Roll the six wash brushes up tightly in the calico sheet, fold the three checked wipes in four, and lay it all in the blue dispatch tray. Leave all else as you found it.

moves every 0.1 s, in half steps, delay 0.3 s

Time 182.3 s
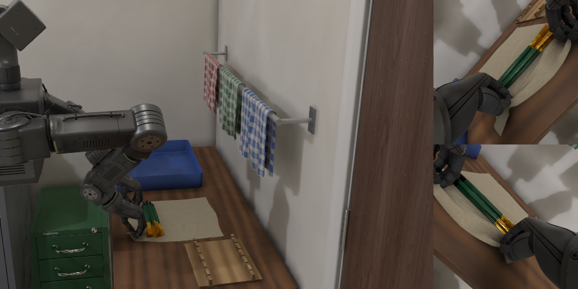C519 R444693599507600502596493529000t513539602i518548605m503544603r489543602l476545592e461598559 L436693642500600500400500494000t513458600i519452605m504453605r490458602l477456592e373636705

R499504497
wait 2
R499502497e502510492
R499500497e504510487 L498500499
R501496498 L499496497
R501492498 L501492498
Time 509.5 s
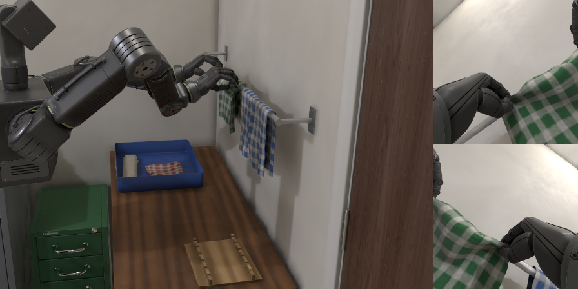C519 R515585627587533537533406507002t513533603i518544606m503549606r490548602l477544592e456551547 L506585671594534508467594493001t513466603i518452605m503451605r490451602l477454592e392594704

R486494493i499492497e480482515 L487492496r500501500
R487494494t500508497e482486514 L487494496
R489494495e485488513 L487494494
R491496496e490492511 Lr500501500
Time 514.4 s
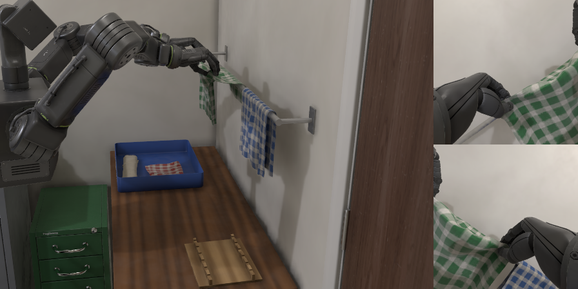C519 R500576623557576530576437516000t513533603i518544605m503545605r490548602l477544592e448542532 L490576668564577501424563484000t513466603i518453605m503453604r489459602l477454592e379565701

R476492495496500527500 L477492493496500527500
R474496494496500527500 L476496495494500526500
R472502493495502524500 L474502494494502526500
R469510492495502524500e495496502 L472510493494502526500
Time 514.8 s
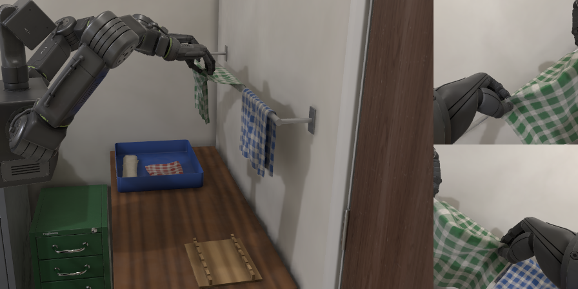C519 R496575622545585527584450518000t513532603i518544605m503545605r490548602l477544592e446541531 L486575667552585499416551482000t513466603i518454605m503453604r489459602l477454592e377561699

R466518492495504524500 L470518492497504525500
R463524493495504524500 L469524494497504525500
R461528493495504524500t501509497 L469526496497506525500e497498501
R461528493495504524500 L470528497495506524500
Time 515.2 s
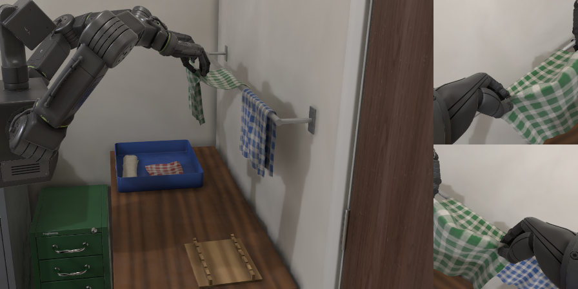C519 R491576621533591524591462518000t513532603i518544605m503545605r490548602l477544592e446541530 L482576666539592495409537482000t513466603i518454605m503453604r489459602l477454592e377559697

R461530493495504524500e497498505 L470528497495506524500
R461530493497504525500e495496506 L469530494495504524500
R462532491495506524500 L469532494497504525500
R461534493496506522500 L469534494498506523500
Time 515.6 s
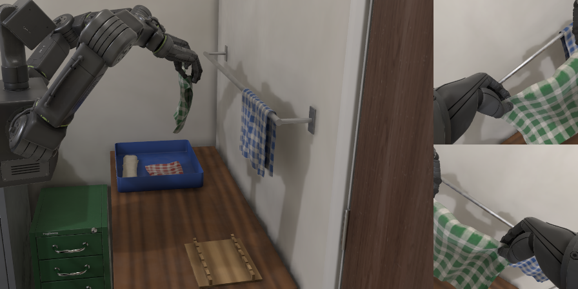C519 R485581620521596521596476517000t513532603i518544605m503545605r490548602l477544592e445540530 L477581665526596492404524484000t513466603i518454605m503453604r489459602l477454592e376559698

R460542492497508521500 L471542495497508521500
R459550493498508517500 L473550496498508517500
R459560493499510515500 L474560494499510515500
R456566494498510513500 L474566494500512513500
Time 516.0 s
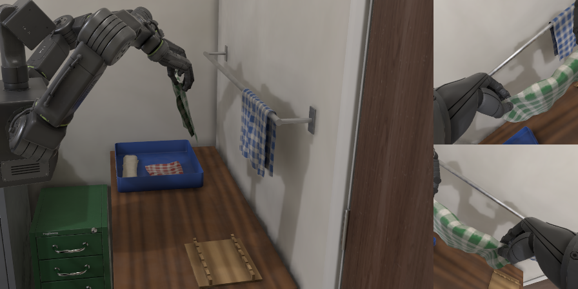C519 R478587619508598519598489514000t513532603i518544605m503545605r490548602l477544592e444540531 L472587665512599490402511486000t513466603i518454605m503453604r489459602l477454592e376560698

R457570493498512513500e503500521 L474568494499512511500e496522513
R454570494499512511500 L476570495499512511500
R454570494499512511500 L477570493499512511500
R454570494499512511500 L476572495501512512500
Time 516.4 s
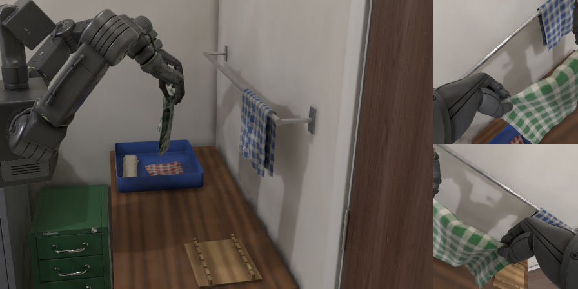C519 R471597618501598518600497509000t513532603i518544605m503545605r490548602l477544592e446540533 L467597664503599489400502492000t513466603i518454605m503453604r489459602l477454592e376564701

R457570493499512511500 L477570493501512512500
R457572493499512511500 L475572492501512512500
R457572493499512511500e507506537 L474570494499512511500e499524511
R455572492498512513500e505506540 L474570494499512511500e500522509
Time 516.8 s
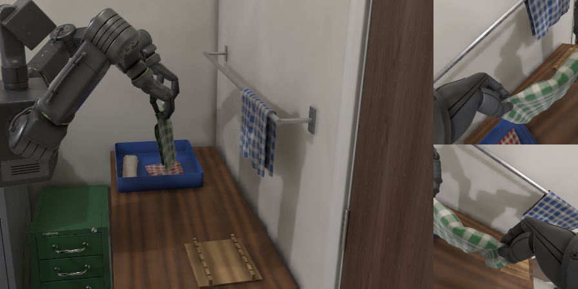C519 R464608618496598517600503502000t513532603i518544605m503545605r490548602l477544592e446540537 L464608663496599489400496499000t513466603i518454605m503453604r489459602l477454592e375568703

R455570492498512513500e510510540 L476570495499512511500
R455570492499512511500e520522541 L476572495501512512500
R457570493499512511500 L477570493500512509500
R458568495499510511500 L475568492500510509500
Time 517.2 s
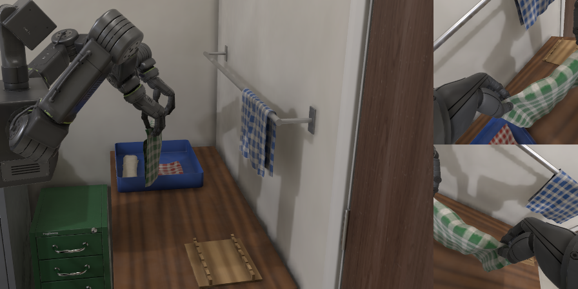C519 R457621617491598517599510495000t513532603i518544605m503545605r490548602l477544592e447541542 L459620663489599489401490505000t513466603i518454605m503453604r489459602l477454592e375572705

R460562496499508511500 L473562496500508509500
R461558497500506509500 L472558498500506509500
R465552499501504507500 L471552500501504507500
R467550500501502507500e529538532 L471550501501502507500
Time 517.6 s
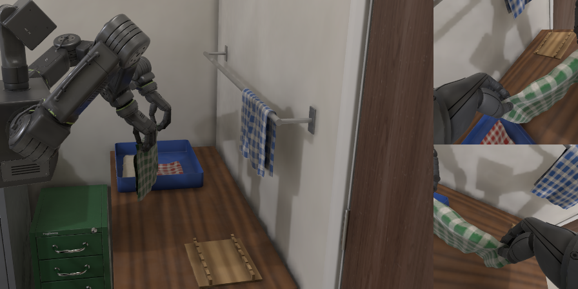C519 R450632616487598517598516488000t513532603i518544605m503545605r490548602l477544592e450544549 L456632662483598490402484512000t513466603i518454605m503453604r489459602l477454592e375576706

R469548500501500507500e532542531 L469546500501502507500
R469546500501500507500e527540531 L471546501501500507500
R472544502502500505500 L473542500502500505500
R475540501502500505500 L473540500502500505500
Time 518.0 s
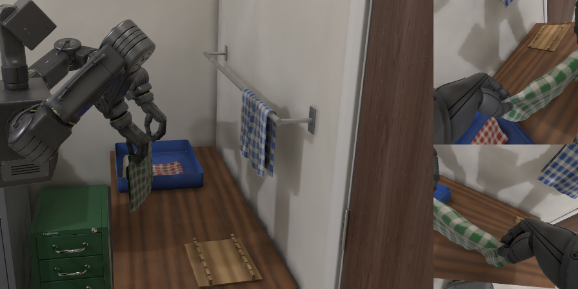C519 R444641616483597518597520486000t513532603i518544605m503545605r490548602l477544592e452548556 L451641663479597490403480514000t513466603i518454605m503453604r489459602l477454592e374580708

R478530500 L478530500
R485522499 L483522498
R490512497 L490512497501500503500
hold
